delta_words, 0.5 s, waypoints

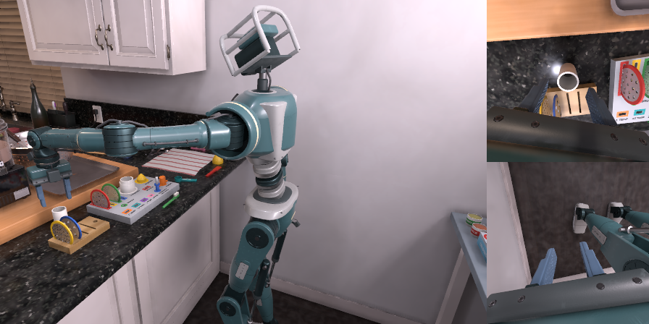R 229 1051 1415, -3 96 -27, -18 -28 -94, 40. L -600 499 894, 0 100 1, 69 0 72, 64. Base. Camera 1529, 1 37 93, 100 -2 0

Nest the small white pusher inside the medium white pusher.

R right 0 L right 1 down 37 near 1 tipaway 0 B500500500
